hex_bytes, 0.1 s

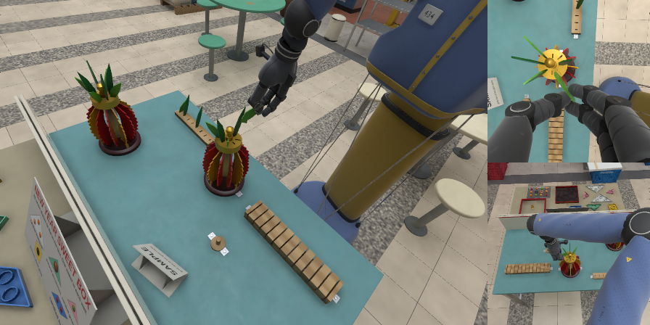R 109 423 580, -14 98 13, 76 2 65, 0, tips 0 -8 175, 15 9 177, -15 5 176. Base. Camera 813, 10 76 65, 99 -13 0

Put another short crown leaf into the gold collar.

7FA7EE8D8800800800FFF800800800800800800800800800800800800
